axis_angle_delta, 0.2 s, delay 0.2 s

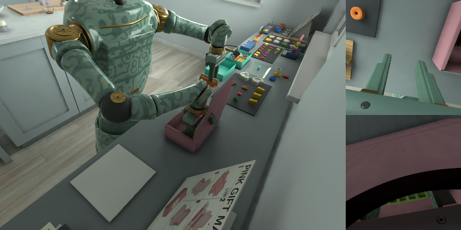R 525 -37 811, 0 1 -100, -2 -100 -1, 56. L 468 220 941, 10 -1 -100, 0 -100 1, 35. Base. Camera 732 -547 1389, -38 63 -67, 81 58 8

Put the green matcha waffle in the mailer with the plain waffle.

right position: 0.0 0.0 0.0; gripper: 7.2
left position: 0.1 -0.1 0.3; rotation: -0.20 -0.11 -0.97 3.1
base: 0.0 0.0 0.0
